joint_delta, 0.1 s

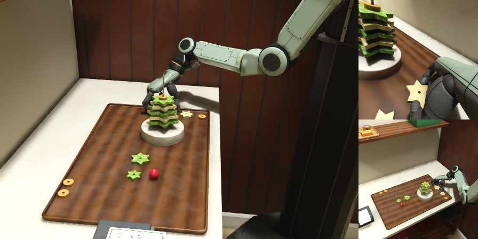R joints 82 19 71 39 -80 -52, 304 -485 4, 14 26 -96, 88 -47 0, 26, tips 22 25 128, 22 88 130, 8 53 82, -13 48 73. Torso joints 735. Base. Camera 1125 385 624, -64 -61 -47, -70 71 4

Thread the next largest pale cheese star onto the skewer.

R499493539497477523485t500504499i501495499m500500498r500501498 B500500500
